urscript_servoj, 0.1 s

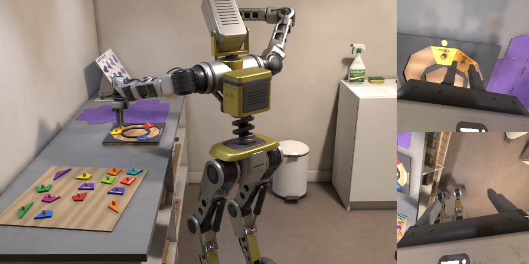R joints -30 133 49 103 -52 91 -138, 394 -249 355, 0 0 -100, 0 -100 0, 110. L joints 74 20 -71 37 -112 84 62, 615 258 56, 4 4 -100, 73 -69 0, 28. Torso joints 414. Base. Camera -1405 1116 794, 78 -51 -35, -56 -83 -3
servoj([-0.5218, 2.3263, 0.8549, 1.7929, -0.9117, 1.5856, -2.4137]) # right
rq_move(0) # right
servoj([1.2843, 0.3533, -1.2370, 0.6511, -1.9605, 1.4672, 1.0857]) # left
rq_move(191) # left
set_torso([0.414])
set_base([0.000, 0.000, 0.0000])

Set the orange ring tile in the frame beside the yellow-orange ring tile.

servoj([1.2787, 0.4466, -1.2363, 0.8173, -1.9440, 1.5065, 1.0280]) # left
set_base([0.000, 0.000, 0.0003])
